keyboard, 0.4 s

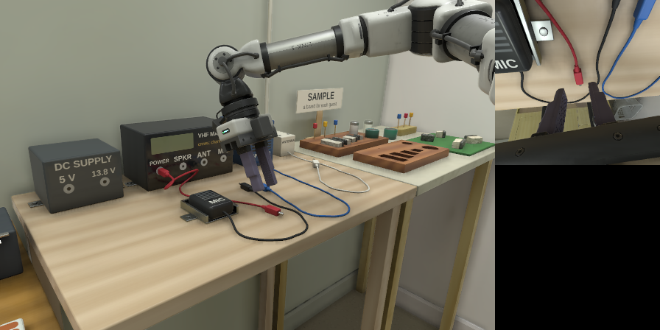R 36 218 611, 33 90 -27, 62 0 78, 31. Camera 277, 1 29 96, 100 -3 0

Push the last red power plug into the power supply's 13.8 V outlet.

> d1 f5 s1 e1
